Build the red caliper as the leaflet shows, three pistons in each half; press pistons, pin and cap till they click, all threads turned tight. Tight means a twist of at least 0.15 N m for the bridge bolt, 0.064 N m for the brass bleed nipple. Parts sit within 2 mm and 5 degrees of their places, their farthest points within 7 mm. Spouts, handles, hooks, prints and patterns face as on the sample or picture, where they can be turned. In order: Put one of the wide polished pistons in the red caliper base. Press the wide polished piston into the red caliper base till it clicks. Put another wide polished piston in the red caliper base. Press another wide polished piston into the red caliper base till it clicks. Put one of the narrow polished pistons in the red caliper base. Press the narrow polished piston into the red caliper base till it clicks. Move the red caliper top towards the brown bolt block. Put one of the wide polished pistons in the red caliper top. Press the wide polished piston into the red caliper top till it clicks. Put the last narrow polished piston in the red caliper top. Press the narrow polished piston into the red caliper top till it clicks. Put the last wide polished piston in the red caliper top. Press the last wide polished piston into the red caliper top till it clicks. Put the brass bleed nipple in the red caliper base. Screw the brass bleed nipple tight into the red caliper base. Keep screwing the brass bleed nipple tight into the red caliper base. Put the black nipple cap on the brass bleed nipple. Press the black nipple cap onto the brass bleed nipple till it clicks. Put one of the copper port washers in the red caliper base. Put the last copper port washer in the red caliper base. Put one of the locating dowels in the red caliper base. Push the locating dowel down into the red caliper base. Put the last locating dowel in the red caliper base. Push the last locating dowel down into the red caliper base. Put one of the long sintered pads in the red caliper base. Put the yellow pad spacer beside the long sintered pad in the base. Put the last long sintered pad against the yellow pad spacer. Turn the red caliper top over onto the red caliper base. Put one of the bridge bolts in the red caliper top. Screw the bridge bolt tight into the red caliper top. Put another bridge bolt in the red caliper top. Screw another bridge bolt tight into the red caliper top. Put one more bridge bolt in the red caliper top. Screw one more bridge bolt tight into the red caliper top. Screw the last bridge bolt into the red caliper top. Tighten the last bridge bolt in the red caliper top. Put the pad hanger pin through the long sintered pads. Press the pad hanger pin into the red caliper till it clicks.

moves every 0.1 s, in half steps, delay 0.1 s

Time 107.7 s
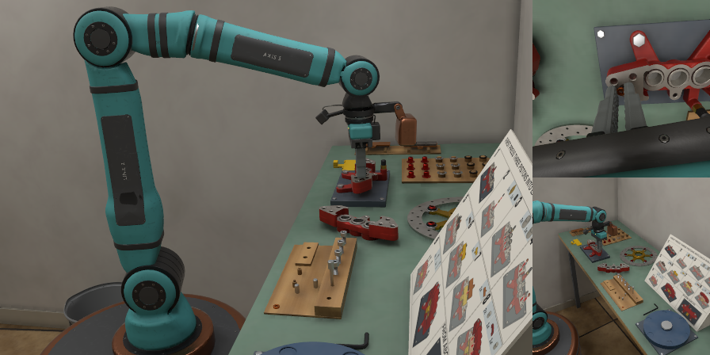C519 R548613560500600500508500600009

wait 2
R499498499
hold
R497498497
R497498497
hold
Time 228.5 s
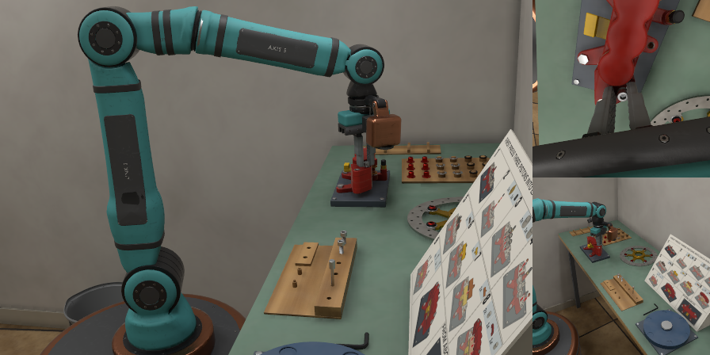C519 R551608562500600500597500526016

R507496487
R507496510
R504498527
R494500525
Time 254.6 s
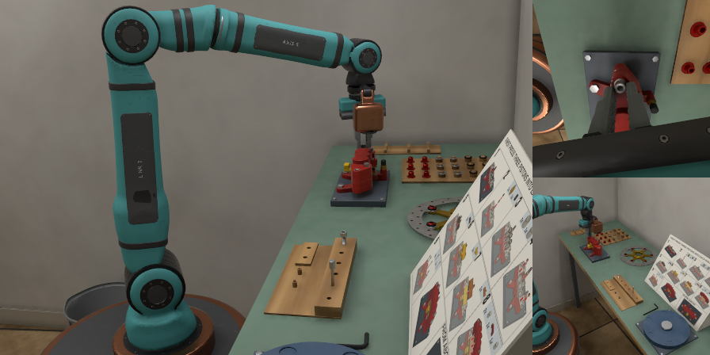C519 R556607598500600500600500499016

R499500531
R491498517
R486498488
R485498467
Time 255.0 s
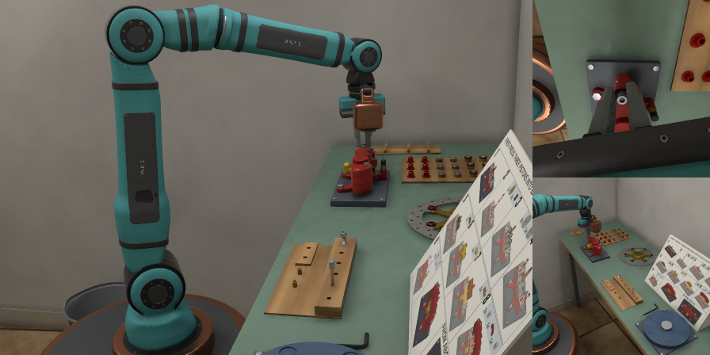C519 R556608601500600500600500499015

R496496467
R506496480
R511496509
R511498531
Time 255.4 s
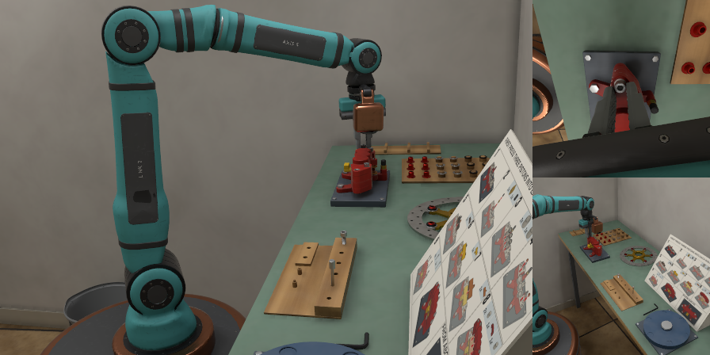C519 R556607598500600500600500499015

R499500531
R491498517
R486498488
R485498467
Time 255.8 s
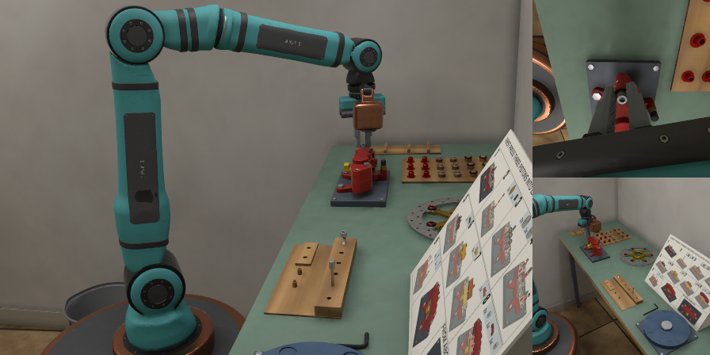C519 R556608601499600500600501499015

R494496467
R501498477
hold
hold
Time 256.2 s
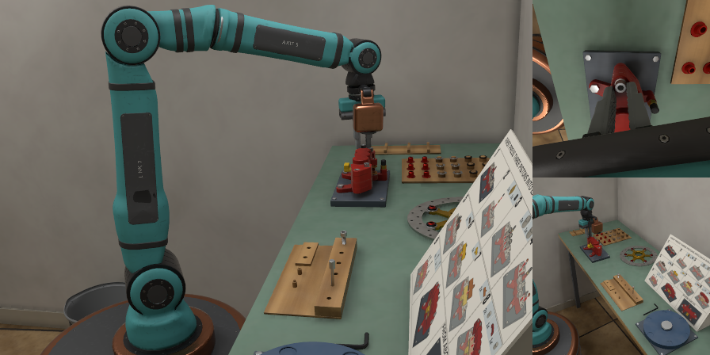C519 R556608597500600500600500499015

hold
R503498500
R506498503
R508498517
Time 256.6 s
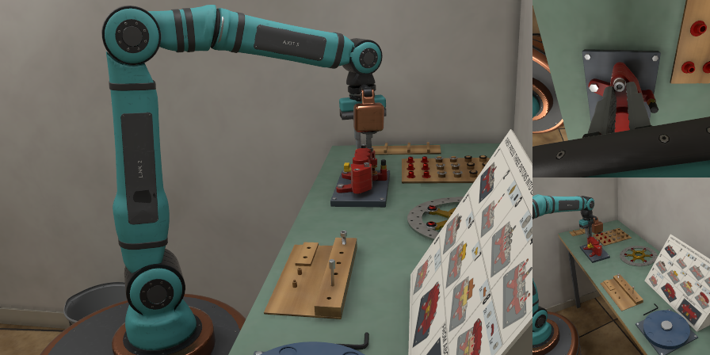C519 R556608597500600500600500499015

R506498533
R499498531
R491498517
R486496488500500497500
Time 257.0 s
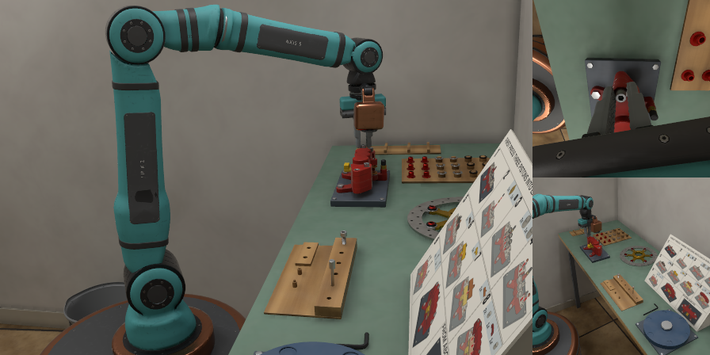C519 R556608601499600500600501499015

R485496467
R496496467
R505496482
R511496509
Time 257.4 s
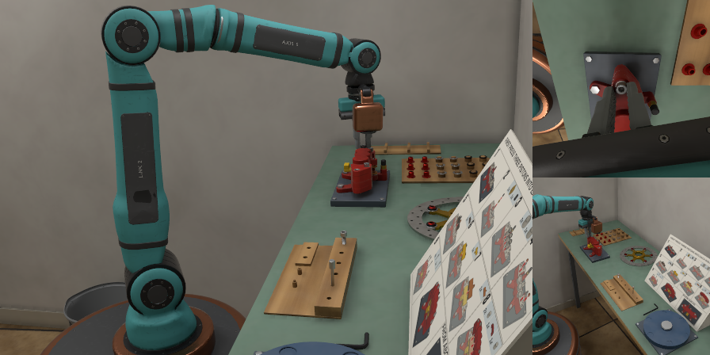C519 R556608597500600500600500500015

R511498531
R499498531
R491498517
R486498488
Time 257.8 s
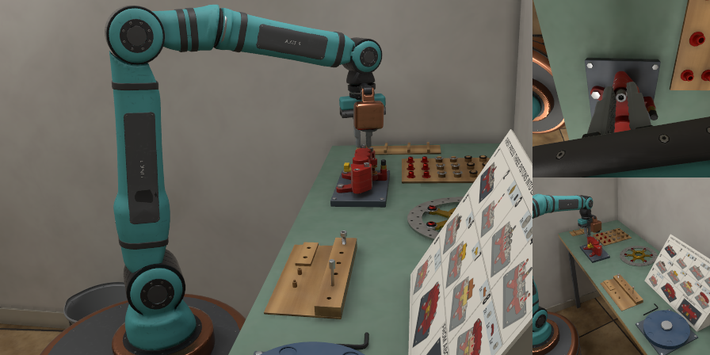C519 R556607602500600499600500500015

R485498467
R496496467
R506496480
R511496509
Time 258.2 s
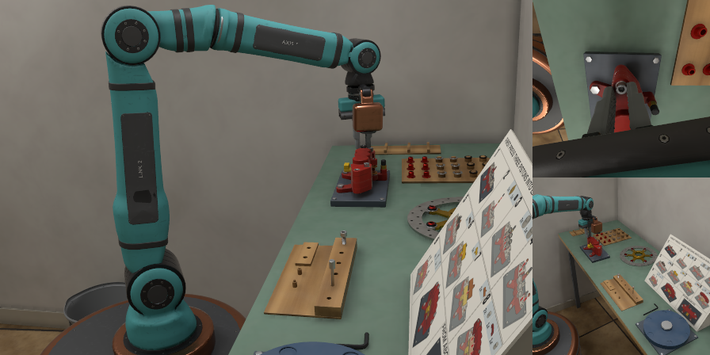C519 R556607597500600500600500500015

R511498531
R499500531
R491500517
R486498488
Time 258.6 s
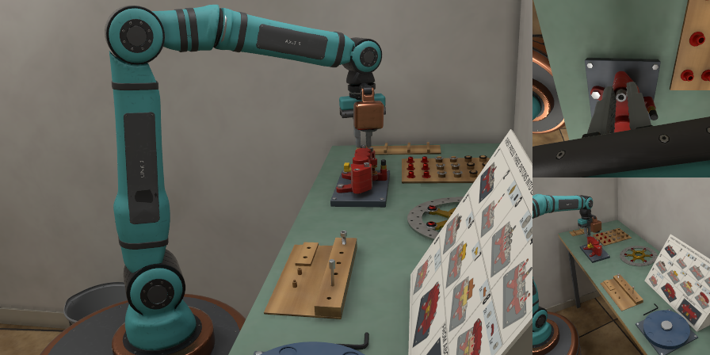C519 R556608602500600499600500500015

R485498467
R496496467
R506496480
R511496509
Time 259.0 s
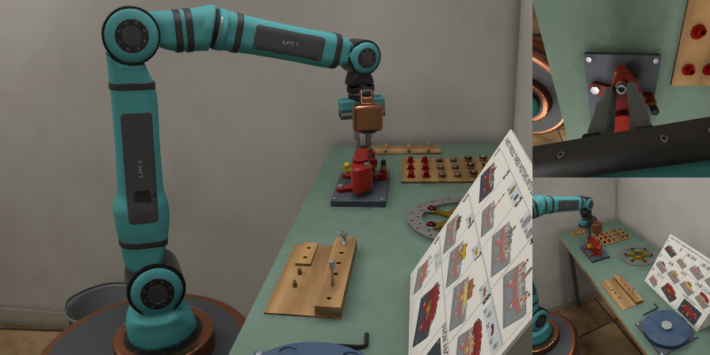C519 R556608598501600500600499500015

R511498529
R502498531
R495498518
R494498500
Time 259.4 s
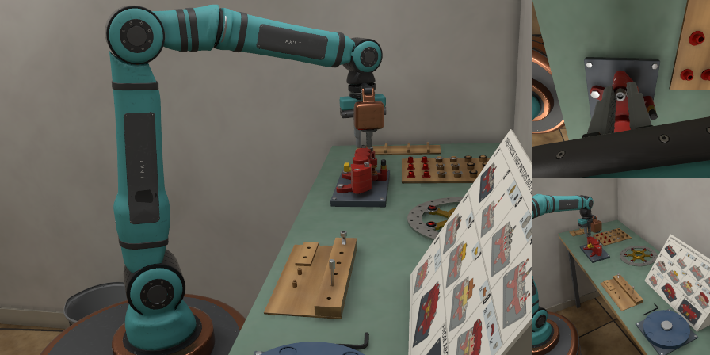C519 R556607601500600499600500500015

R495498486
R495498483
hold
hold
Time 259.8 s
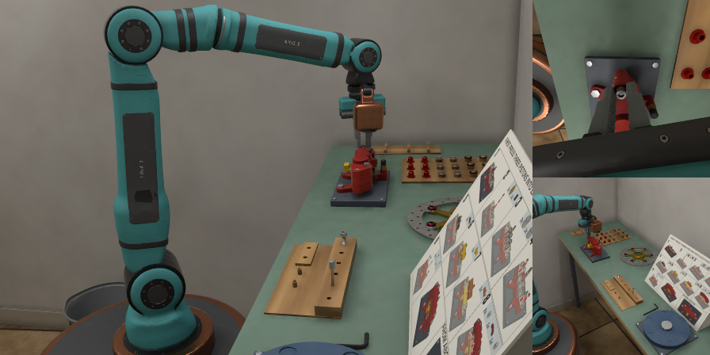C519 R556608600500600500600500500015

hold
hold
hold
R499496499500498500500
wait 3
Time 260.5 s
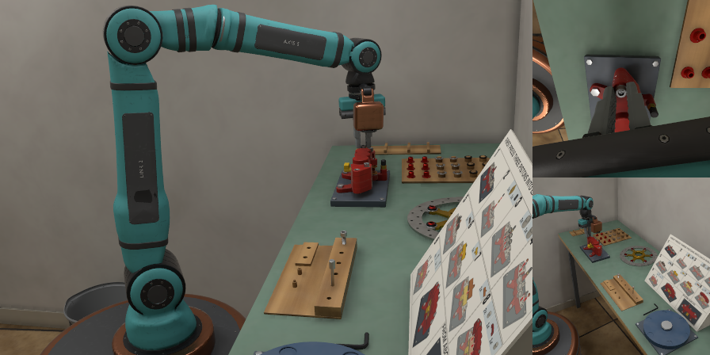C519 R556607599500600500600500500015

R499498499500500500485
hold
hold
hold
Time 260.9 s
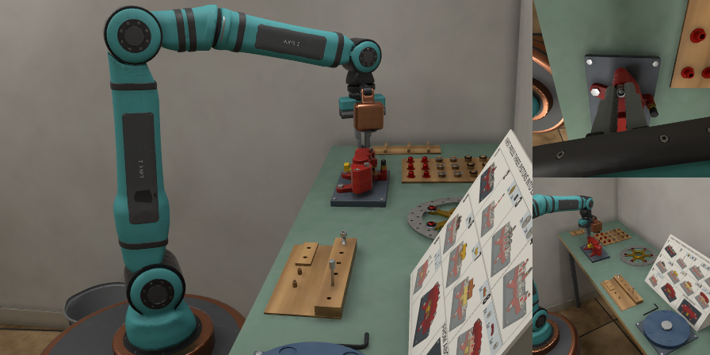C519 R556607599500600500600500500010

R499498499500506500500
R499498499501536499500
R499498499501572499500
R499498499501598499500
R499498499500602500500
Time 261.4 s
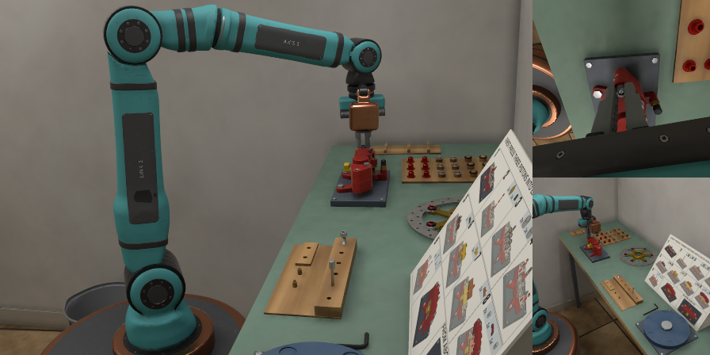C519 R556607599500600500597500476010

R499498499500576500500
hold
hold
hold
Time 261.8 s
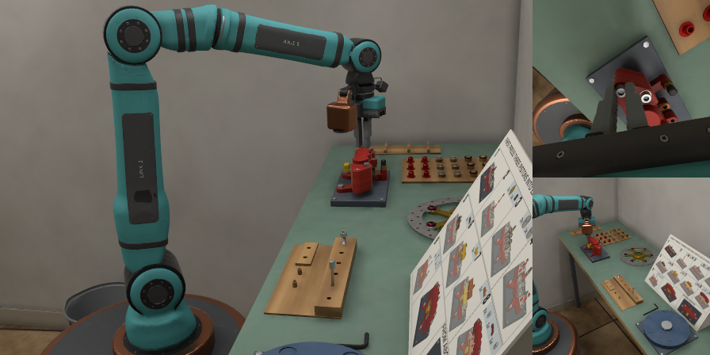C519 R556607599500600500580500440011

hold
R499498499500502500510
R499498499500502500508
hold
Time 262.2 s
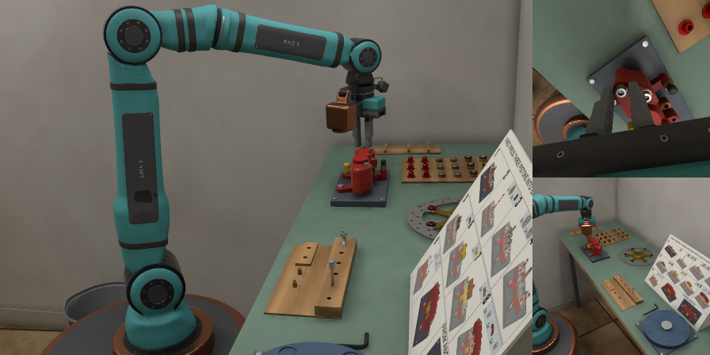C519 R556608599500600500580500439019

hold
R497494500
R497480500
R497464494
R489456466
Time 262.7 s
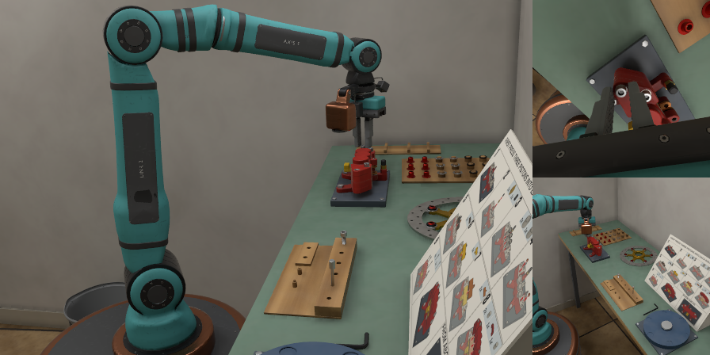C519 R556606600500600500579500439019

R480460430500498500500
R471478395
R466496375
R463510363500498500500
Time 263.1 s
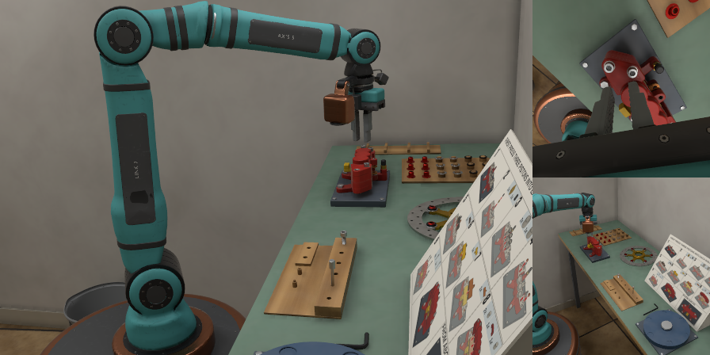C519 R553601588500600500580500440019

R464514361
R464514361
R464514361499498499500
R461516360
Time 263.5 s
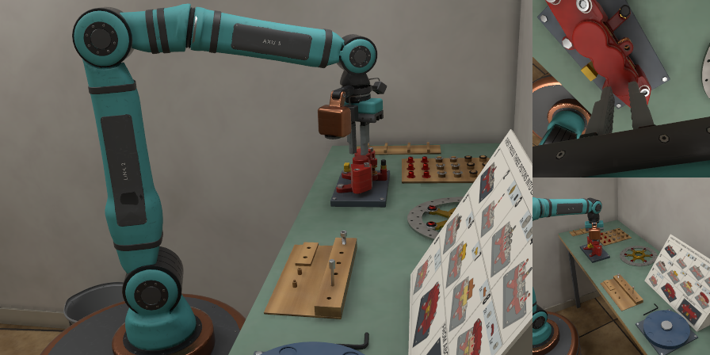C519 R547603564500600501580501441019

R461516360497498500500
R462516362
R464514361497498500500
R464516361
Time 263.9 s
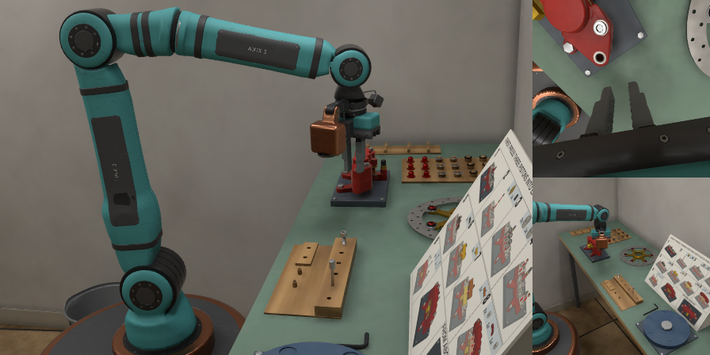C519 R541606541500600501581500442019

R464516361
R464516361499498501500
R464514361
R463514363497498500500
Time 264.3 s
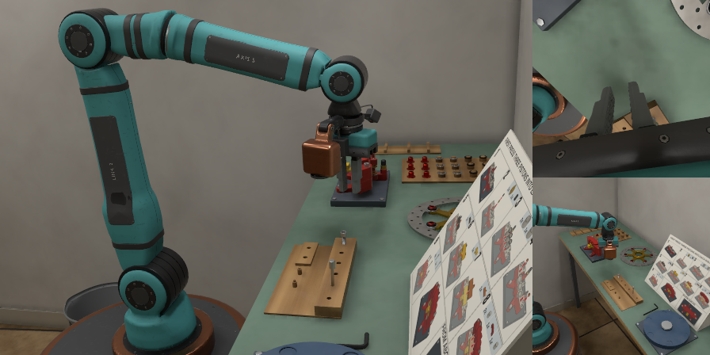C519 R535609518500600501582500442019

R466516372497498500500
R473520402
R482524435
R489518469
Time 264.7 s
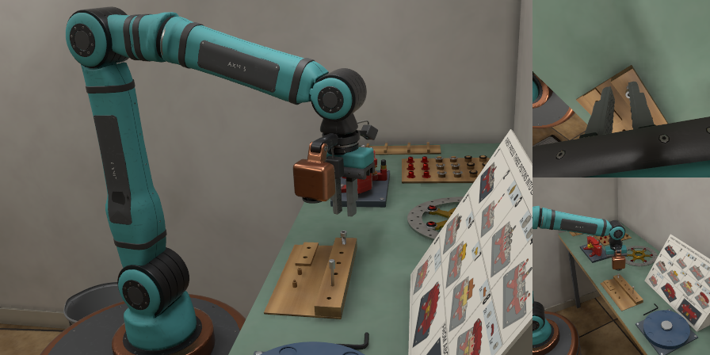C519 R529612498500600501582500443019

hold
R499502499
hold
hold
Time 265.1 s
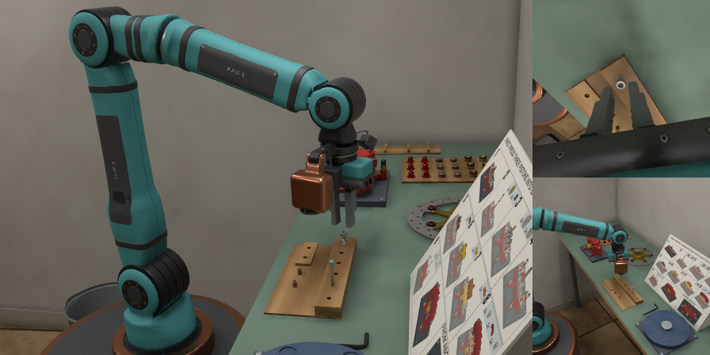C519 R529614495500600500582500443019

hold
hold
hold
R500498503
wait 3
R496510501
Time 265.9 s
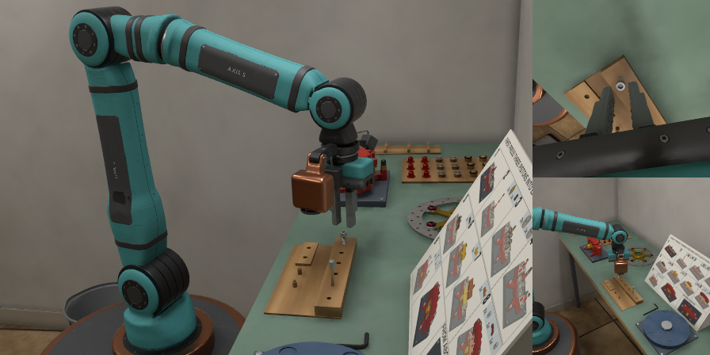C519 R529614495500600500582500443019

R494520500
R494528500
R497526500
R499516501
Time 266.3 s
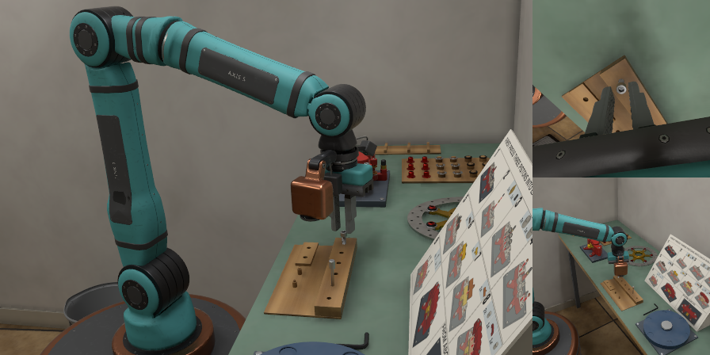C519 R528618495500600500582500443019

hold
hold
R499498501500500500480
hold
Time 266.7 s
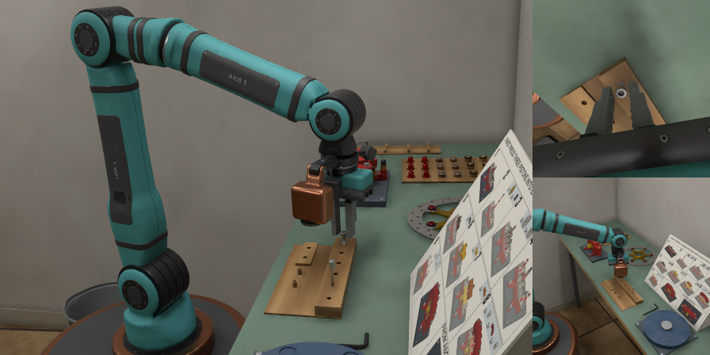C519 R528619495500600500582500443013

hold
hold
R499496501
R499482501
R497462503
